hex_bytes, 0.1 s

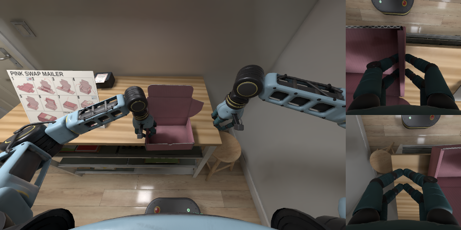R 202 401 284, 0 100 8, -100 0 1, 0, tips 19 -7 130, 19 6 131, -19 6 131, -19 -7 131. L -124 482 294, -1 100 4, -100 -1 -4, 2, tips 19 8 130, 19 -11 131, -19 -10 130, -19 8 130. Base. Head 0 50. Camera 549, 0 77 64, 100 0 0

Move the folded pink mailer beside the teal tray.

8048087FC800800800FFF8008008008008008008008008008008008008818F47EA7FF7FA767FFF800800800800800800800800800800800800800800800800800
